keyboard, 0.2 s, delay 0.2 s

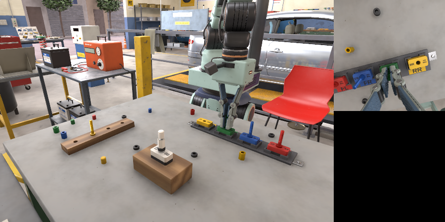R 175 271 553, 0 100 0, -73 0 68, 6. Base. Camera 1201, 0 39 92, 100 1 0

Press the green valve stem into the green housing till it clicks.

> z21
